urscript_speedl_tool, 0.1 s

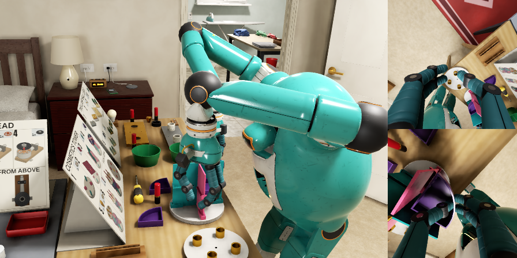R 86 566 1165, 4 100 2, 56 -4 83, 0, tips 0 -4 143, 12 9 145, -12 9 146. L 22 424 681, -1 100 0, -85 -1 53, 18, tips 0 18 146, 12 -17 146, -12 -17 146. Base. Camera 1524, 1 37 93, 100 -3 0

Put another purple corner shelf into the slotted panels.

speedl(in_tool([0.001, -0.002, 0.051, 0.00, 0.00, 0.00]), a=5) # right
rq_move(255) # right
set_thumb([0.000, 0.000, 0.000]) # right
set_index([0.000, 0.000, 0.000]) # right
set_middle([0.000, 0.000, 0.000]) # right
speedl(in_tool([0.000, 0.000, 0.000, 0.00, 0.00, 0.00]), a=5) # left
rq_move(218) # left
set_thumb([0.000, 0.000, 0.000]) # left
set_index([0.000, 0.000, 0.000]) # left
set_middle([0.000, 0.000, 0.000]) # left
set_base([0.000, 0.000, 0.00])
